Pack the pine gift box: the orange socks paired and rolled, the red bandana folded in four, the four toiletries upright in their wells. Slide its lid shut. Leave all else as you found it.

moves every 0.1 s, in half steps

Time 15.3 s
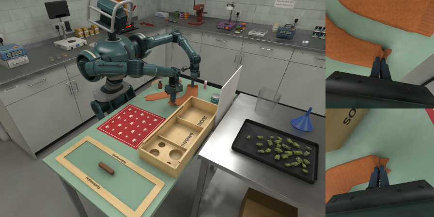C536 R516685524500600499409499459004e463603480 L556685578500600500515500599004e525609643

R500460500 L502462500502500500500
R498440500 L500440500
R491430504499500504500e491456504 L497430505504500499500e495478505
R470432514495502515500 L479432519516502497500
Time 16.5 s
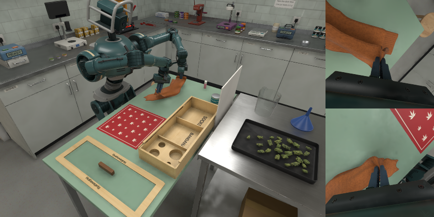C536 R489676539477597490410475463004e463594486 L534676595504597525518475595004e518609653

R460542525 L464542522
R472538522 L470538512500500500500
R482536522 L473536506
R490532520 L478530502
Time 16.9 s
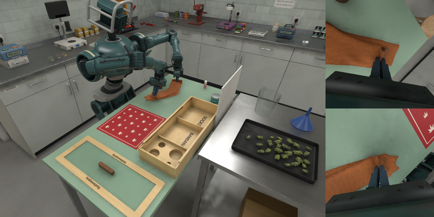C536 R483684543477597490410475463004e465597489 L527685597505597525518475595004e516612655

R493528516e508524509 L482524500
R496516509e504520501 L489514498
hold
hold
hold
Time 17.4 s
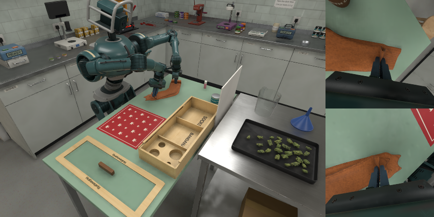C536 R483687545477597490410475463004e466600491 L525687597505597525518475595004e516613655

R493502497505500487540 L502502508486500503540
R486504493511500473540 L503504516473500506540
R482502491512500469540 L502502520467500507540
R482502493511500473540 L504502518471500506540
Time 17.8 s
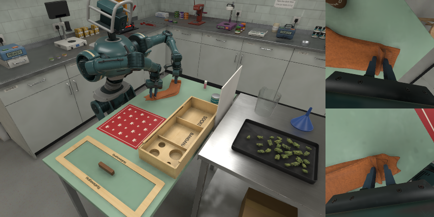C536 R480687544493600496408492462028e463595485 L526687600501600509519491598024e504617665

R487498495507500484540 L505498513482500504540
R491490496503500495540 L502490510494500501540
R495476497500500500540 L501476506500500500536
R498464498500500500540 L500464502
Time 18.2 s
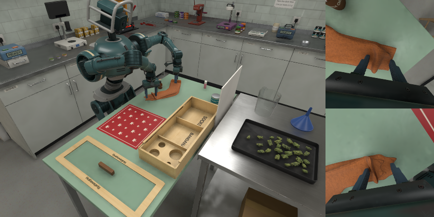C536 R478685543500600500407500462064e461591482 L526685602500600501519499598060e497620670

R498458500500500500540 L500458500
R497456496500500500537 L498456498500498500500
R491442477500506500500 L487444484500486500500
R481430457500512500500 L474432464500472500500
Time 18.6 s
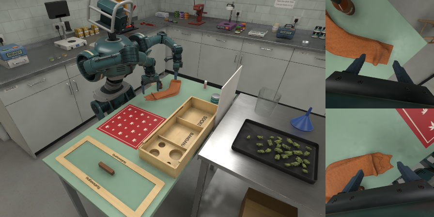C536 R477674541500600500407500463100e457586478 L525674601500600500514500599078e497620670

R471432428498520500500e436452436 L466438434500454500500
R465446407498526502500e419458423 L469454408502438500500
R464462393500528502500e407474415 L480476392502428500500
R462476387500530502500e399490415 L490492384500422500500
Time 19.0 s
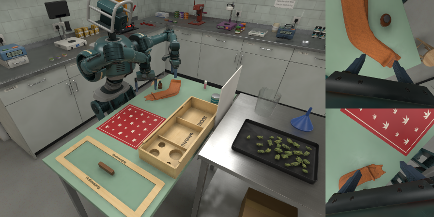C536 R470662522500600500402500480110e440577461 L519664582501600501472499596078e514610657

R462482385498530500500e392498422 L486500382498418500500
R460484386498530500500e386504432 L474502385498414500500
R459484388498530500500e382510441 L451502402500410498500
R457484390500530500500e378516452 L428502419500410498500
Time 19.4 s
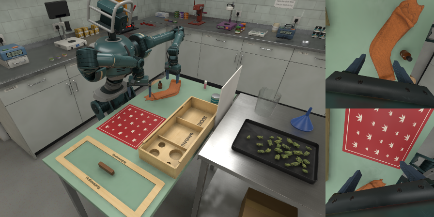C536 R462658498500600500400500503110e415578445 L514664558500600502420499560078e529599630

R453484389498530502500e375524460 L407502444498412498500
R449482390498530502500e374532471 L390502463498416500500
R445482391498532500500e374542483 L385502475498422500500
R441484392498532500500 L388506480500428498500
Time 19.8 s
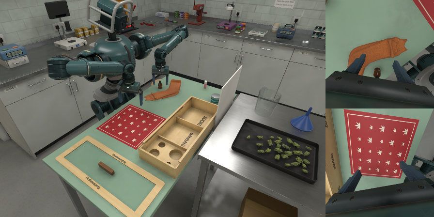C536 R451654474500600500403500526110e387585438 L491664548500600501400500502078e533592608

R439484394498532500500e387570497 L406524479500438500500
R437482394498532502500 L428542476498450500500
R441484402498530502500 L455544479498466500500
R448486415498526502500 L474534483500480500500
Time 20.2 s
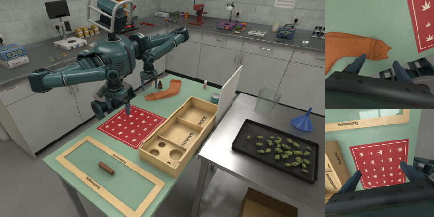C536 R438650452501600501412500548110e365600438 L475671543501600501406501466078e531592586

R460490435496520503500 L490520490
R475494456496512501500
R487496476498506500500 L500500500498500502500
hold
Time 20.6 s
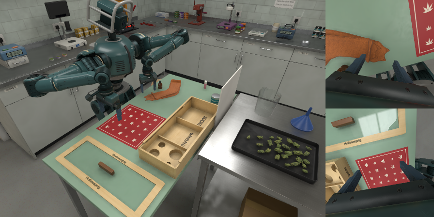C536 R432649442500600500418500557110e358606440 L474674542500600501407500462078e530593583

L500500500500500500500
hold
L502502502500500500510
L503514504501500496500
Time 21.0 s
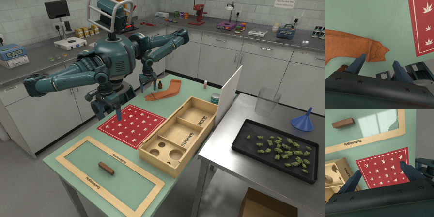C536 R432649442500600500418500557110e358606440 L474674542500600501408500462078e531593584

L503532505502500491500
L503548505502500491500
L505554503503500493500
L502550502501500496500e494524473
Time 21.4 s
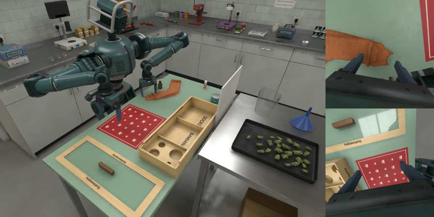C536 R432649442500600500418500557110e358606440 L475683543506600503408506462088e530598577

L500538502
L500520500
L500506500
hold
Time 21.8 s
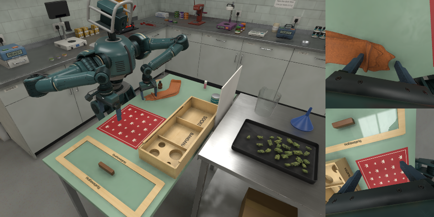C536 R432649442500600500418500557110e358606440 L475688543506600502408507462088e530601575

hold
L513506505503500495460
L526508509504500491460
L531508512504500489460
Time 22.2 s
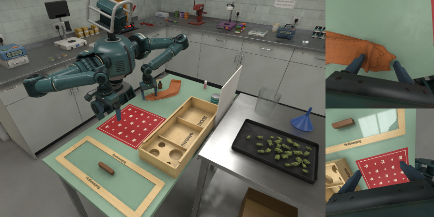C536 R432649442500600500418500557110e358606440 L476688544508600503408508463077e530600576

L533510512504498491460
L531506512499498504460
L529504512492498522460e527502590
L518498510485500546460e528506637
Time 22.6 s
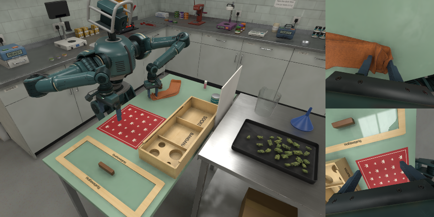C536 R432649442500600500418500557110e359606440 L481688546496600498407496462039e533600588

L514494509480500561460
L511498506478498562465
L509500502480498551500
L509492502486500531500
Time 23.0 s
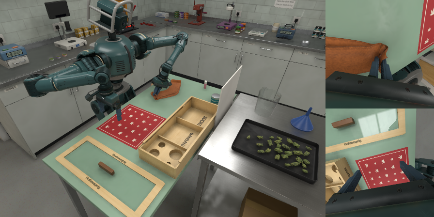C536 R432649442500600500418500557110e358606440 L484687547459589483417455466007e534608618

L511478504493500516500
L520464506497500507500
L528454508499500504500
L535462513499500504500
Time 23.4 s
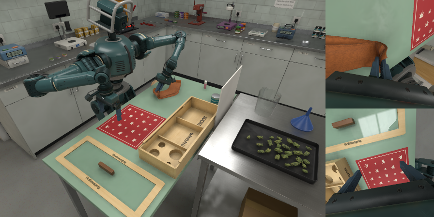C536 R432649442500600500418500557110e358606440 L489678549454587481420450467006e532608627

L542480516497500505500
L544504515499500504500
L540526514
L531532512
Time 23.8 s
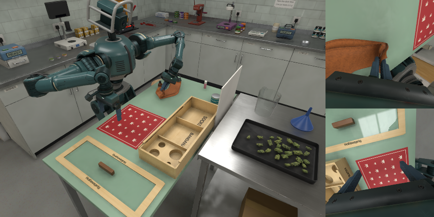C536 R432649442500600500418500557110e358606440 L498681552452585480421448467006e529609634

L522526510
L513516505
hold
hold
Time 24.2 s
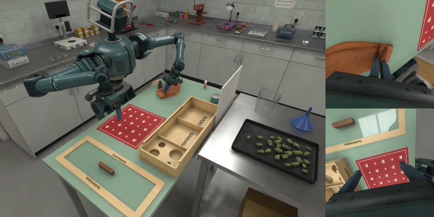C536 R432649442500600500418500557110e358606440 L500683554452586480421448467006e529611635

hold
hold
L500500500
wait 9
L504492501501500496540e500488498
L509482502504500491540
L511478504507500484540
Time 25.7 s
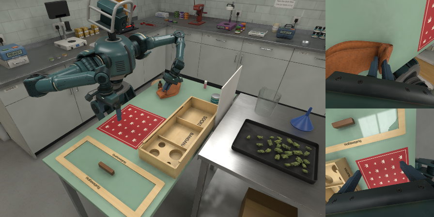C536 R432649442500600500418500557110e358606440 L501682554455588482419452467016e529609635

L515476505508502478540
L513472505510502471539
L509466504512500469500
L500470500510500471500
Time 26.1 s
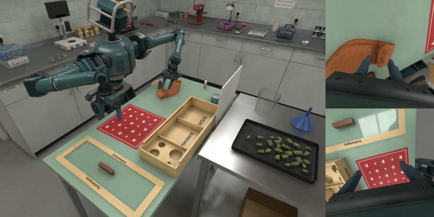C536 R432649442500600500418500557110e358606440 L504675555473596489411471464052e529603632

L489480494509500476500
L473490489511500473500
L462496485512500469500
L463502487509500476500e507460415
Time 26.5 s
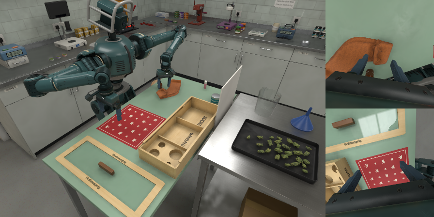C536 R432649442500600500418500557110e359606440 L499672553494600498408494462064e532595619

L471506490505500487500
L487506495
L496502499
hold
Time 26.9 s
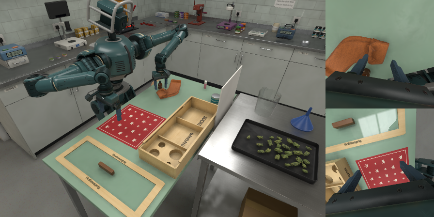C536 R432649442500600500418500557110e359606440 L495673551500600500407500462064e532592611

hold
L496516501502500491500
L490536500507500482500
L488552500508500480500
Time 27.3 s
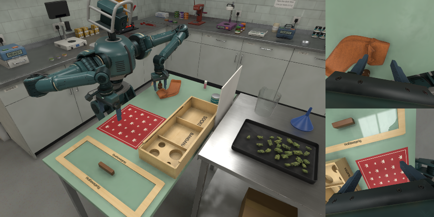C536 R432649442500600500418500557110e358606440 L494677551506600502408507462064e533592604

L490558502507500482500
L494552501504500489500
L498540500
L500522500e499508486
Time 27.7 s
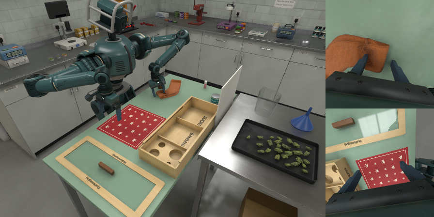C536 R432649442500600500418500557110e358606440 L492687551515599506409516463064e533597592

Le499500494
hold
hold
hold
hold
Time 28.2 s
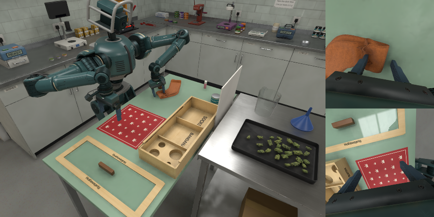C536 R432649442500600500418500557110e358606440 L492688551514599506409515462064e533597592

hold
L513510505507500484460
L527510511510500478460
L533510514501500506460e507490545
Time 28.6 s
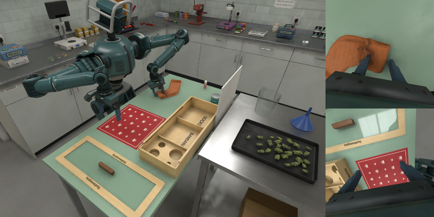C536 R431649441500600500418500557110e358606440 L493687552520598508409521464048e532596588

L533506514487498544460e514502638
L520496510476498564490
L511496506473500575490e492566677
L509498502469500580490e479600653
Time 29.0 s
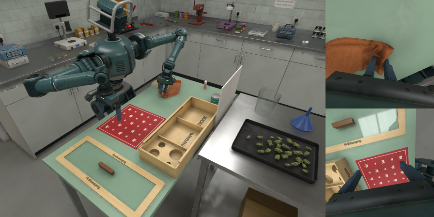C536 R432649442500600500418500557110e358606440 L498686554472595490412470464018e533601622

L509500502477498556490e479580596
L507502503488498523493e489530535
L506494501497496507494e493512518
L511482504499492504500
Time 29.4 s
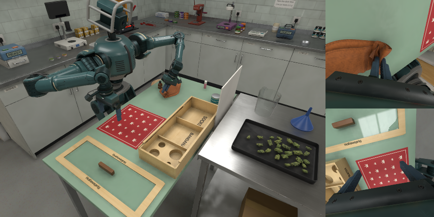C536 R432649442500600500418500557110e358605440 L500684554455587481420452465006e529611635

L520468506497486505500
L526454509496480503500
L533462514498474502490
L539478521499470504500
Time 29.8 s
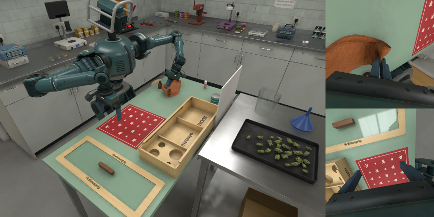C536 R432649442500600500418500557110e358606440 L506677557457586472428449453005e524611644

L537502523499470504500
L533522524498474502500
L525530521500480500500
L518526517502484498500
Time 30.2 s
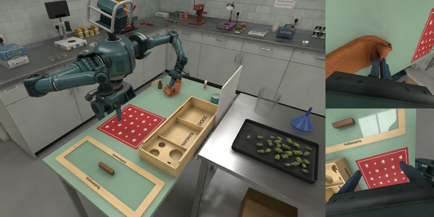C536 R432649442500600500418500557110e358606440 L512681562462585464438447442005e518614652

L510516510
L503506504500496500500
hold
hold
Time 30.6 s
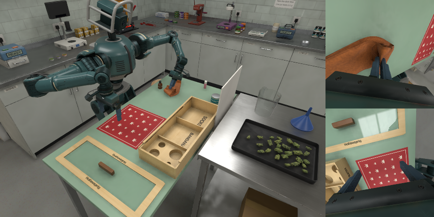C536 R432649442500600500418500557110e358606440 L513682563463585463440448440005e517614653

L503492504504502497540
L507482507509502492540
L512478510513500485540
L513476512516500480540
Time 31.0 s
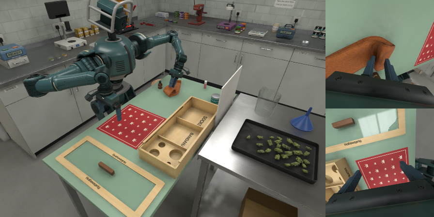C536 R432649442500600500418500557110e358606440 L515678565470590470436457437032e517613653

L510470510520500479539
L505466505524500477500
L498470498522500477500
L490478490520502479500e529468453
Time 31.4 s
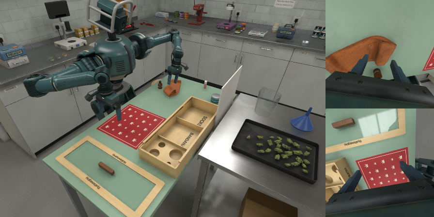C536 R432649442500600500418500557110e358606440 L515672565485598485430479431066e521610649

L475488479522504477500e540462428
L463496469521504475500e544456407
L463502471515504483500e533468414
L473506479509502492500
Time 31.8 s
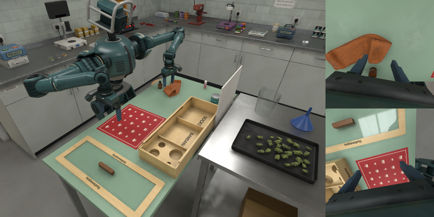C536 R432649442500600500418500557110e359606440 L508671559499600499427499432066e529601632

L486504491504502497500
hold
L500500500500500500500
hold
L500502500
